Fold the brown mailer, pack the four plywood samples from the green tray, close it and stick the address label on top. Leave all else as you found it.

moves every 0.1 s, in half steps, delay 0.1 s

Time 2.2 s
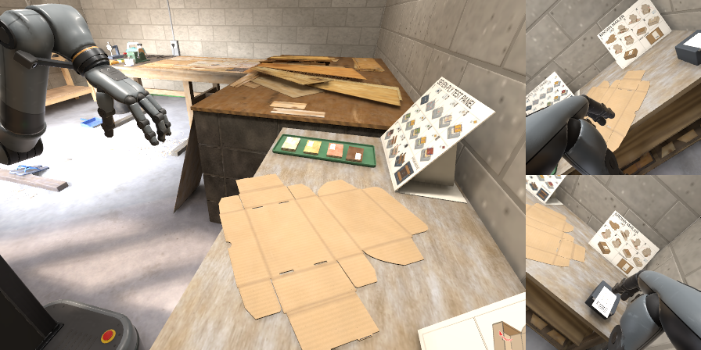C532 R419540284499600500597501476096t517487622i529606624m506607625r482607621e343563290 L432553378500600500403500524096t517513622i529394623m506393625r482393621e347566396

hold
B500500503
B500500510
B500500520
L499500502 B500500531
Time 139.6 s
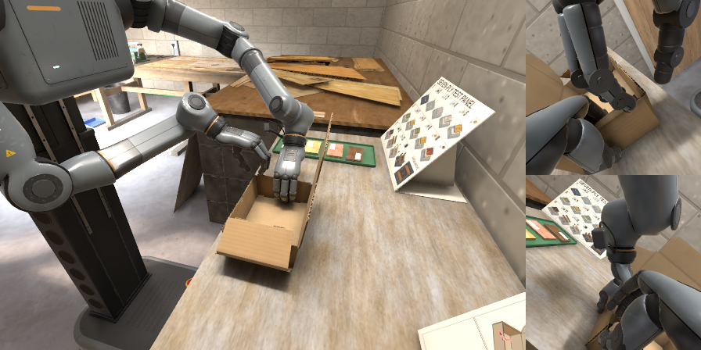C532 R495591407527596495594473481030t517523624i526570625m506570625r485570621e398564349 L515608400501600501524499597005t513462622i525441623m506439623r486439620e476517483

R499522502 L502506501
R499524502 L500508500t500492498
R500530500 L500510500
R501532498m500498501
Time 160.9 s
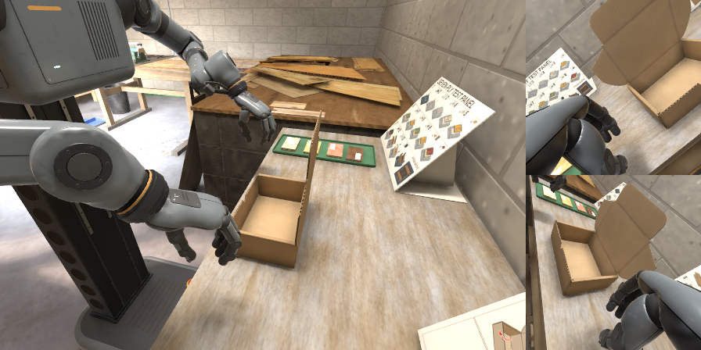C532 R478579323500600500592500539027t517525624i525568625m506568625r485569621e378506277 L496579429501600499406501533029t516476623i526430625m506430625r485430621e432524518

B536500500
B528500500
hold
hold
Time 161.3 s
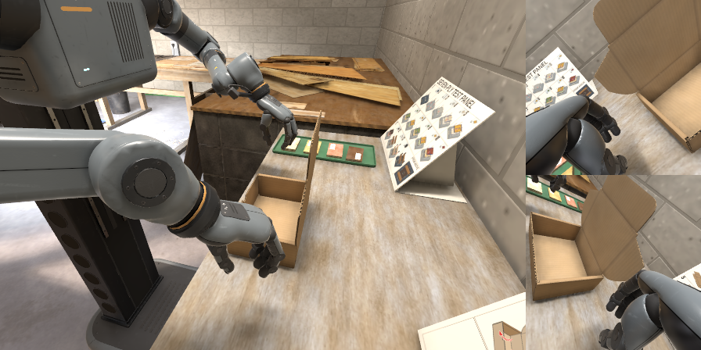C532 R493580319499600501592501539027t517525624i525568625m506568625r485569621e391506273 L511580425499600500406499533029t516476623i526430625m506430625r485430621e445524515

hold
hold
hold
hold
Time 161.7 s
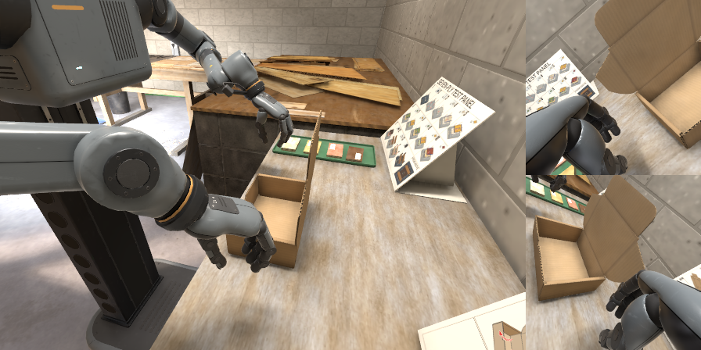C532 R490579319500600500592500539027t517525624i525568625m506568625r485569621e391506273 L508579426500600499406501533029t516476623i526430625m506430625r485430621e445524515

hold
hold
hold
Lt500502500i500497500m500499500
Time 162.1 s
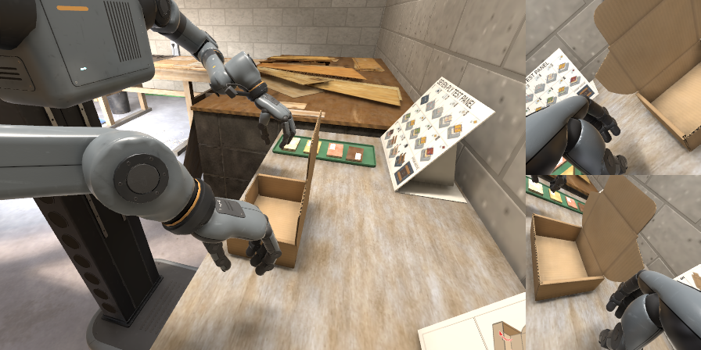C532 R492579319499600501592500539027t517525624i525568625m506568625r485569621e391506273 L510579426500600500406500533029t516476623i526430625m506430625r485430621e445524515

Lt500510502i501488502m500493501r500506497
Lt500523501i502475501m500481502r501520484
Lt501531499i503472499m500472501r502529465
Lt501527497i502476497m500471499r501523456
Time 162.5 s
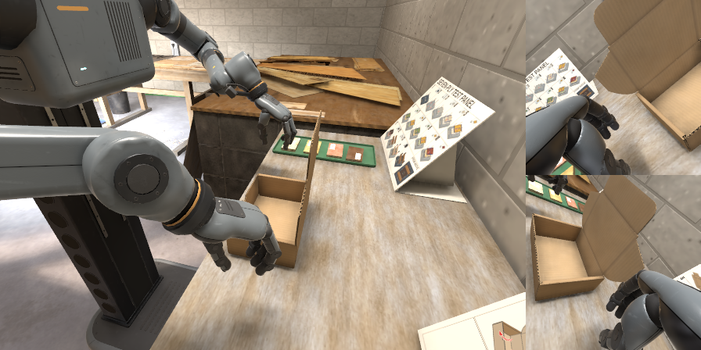C532 R492579319499600501592500539027t517525624i525568625m506568625r485569621e391506273 L510579426500600500406500533058t516490625i527413627m506419627r486443612e445524515

Lt501517497i501486497m500480498r500511464
Lt500508498m500489498r500502482
Lm500496499r500501493
Lr500500495
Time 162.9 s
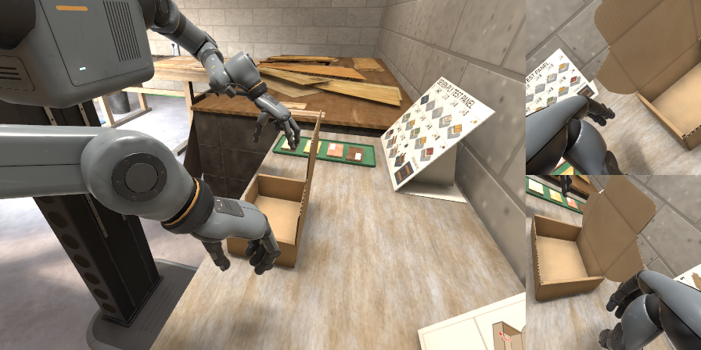C532 R491579319499600501592500539027t517525624i525568625m506568625r485569621e391506273 L510579426500600500406500533096t517512622i529395624m506394625r487460571e445524515

hold
R508498497507506499500t500495500i501506500m500506500r499506500 L506506526
R520496493520514500500t500489500i501511500m500511500r499511500 L519516564i500501500
R527496492526520500500t500484500i502516500m500516500r499512500 L526522589t500494502i499506501m500506500
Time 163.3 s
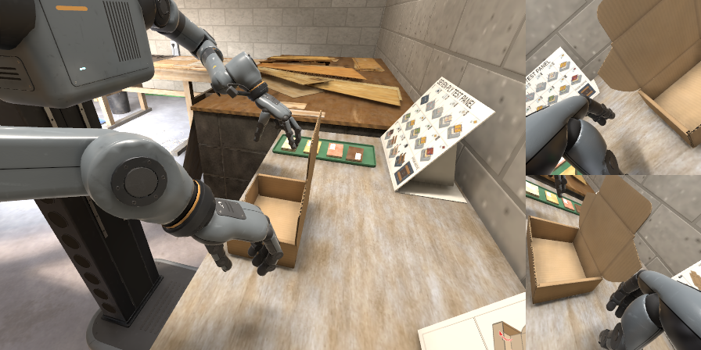C532 R493579319500600505593498536032t517523624i526571625m506571625r485571621e391506273 L511580430500600500406500533096t517513622i529395624m506393625r487460566e444523516

R530496491529522499500t500483500i502517500m500517500r499514500 L527522596t500489502i499511501m500512500
R530496491529520497500r499512500 L527522596501498498500t500488502i499510500m500512500e473434523
R531498489529520497500 L526522593t500488500m500512500
R529498488529522499500 L526522593t500492500i500504499m500505500
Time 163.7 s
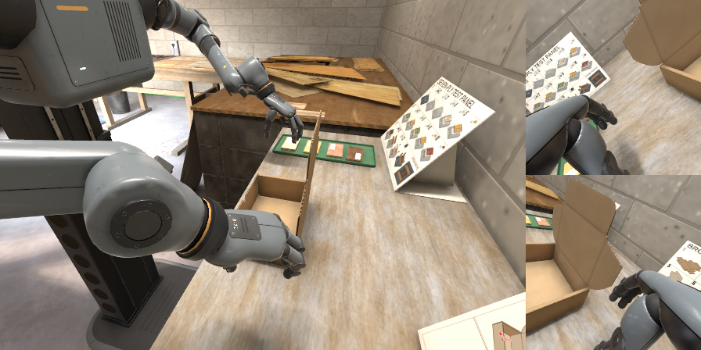C532 R499578317503596527598491520067t517505624i527589625m506589625r484588621e392509273 L517585451500600500405501532079t517502624i528408626m506404625r487460566e438508522

R528498490529522499500 L527522596t500498499m500505500
R528498490529522499500 L527522596t500499500i500498500m500501500
R530498491527520498500 L527522596t500493500i500501500m500504500r500500499
R530496491527520498500 L526522595499498497500t500498500m500501500r500499500
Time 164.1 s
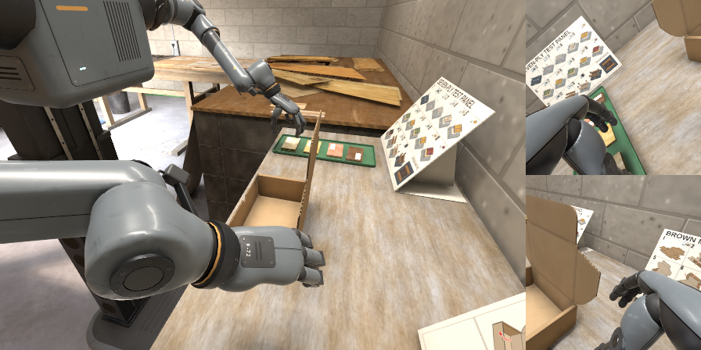C532 R506577316510588546599488501070t517504624i528590625m506590625r484590621e393512274 L523590472500600500405501532071t517497624i528410625m506410625r487460566e435498524

R528496490529522497500 L526522593t500495500i500502500m500503500
R525500491529522499500 L519518569t500502500m500499500r500500501
R527500492527520498500 L509506530m500499500
R530498491527520498500 Lm500499500
